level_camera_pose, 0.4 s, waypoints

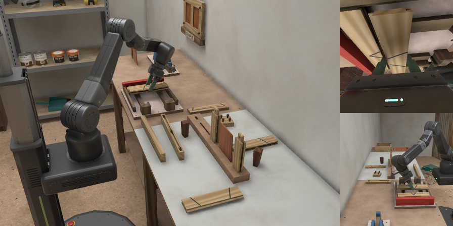R -123 783 1667, -44 89 -15, 31 0 -95, 56. Base. Camera 864, 0 50 87, 100 1 0
R469696667456589485531500405056 B500500500

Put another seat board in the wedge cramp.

R470701667454588486530500404045 B500501500
